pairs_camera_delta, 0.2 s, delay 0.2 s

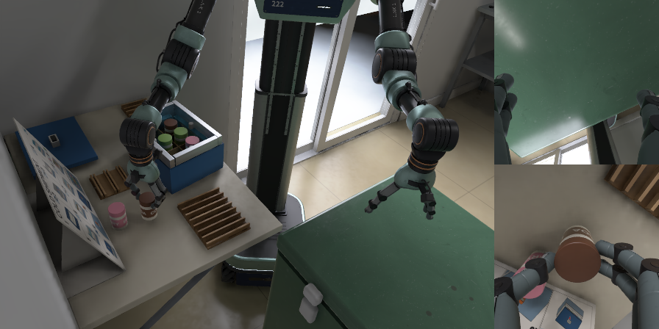R -286 98 1159, -7 75 66, 93 29 -24, 39, tips 0 -29 145, 12 27 146, -12 28 147. L 378 112 1003, -7 75 66, -100 -6 -4, 126, tips 0 75 145, 12 -74 147, -12 -74 147. Base. Camera 1806, 7 -75 -66

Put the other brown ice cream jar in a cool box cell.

R: position x=+10 y=-77 z=-47 rotation rx=+0.0 ry=-1.8 rz=-1.4 grip=-14 thumb thumb_x=+0 thumb_y=+13 thumb_z=-4 index index_x=+0 index_y=-11 index_z=-3 middle middle_x=+0 middle_y=-11 middle_z=-3 | L: position x=+0 y=+0 z=+0 | base forward=+0 left=+0 turn_left=+0.0
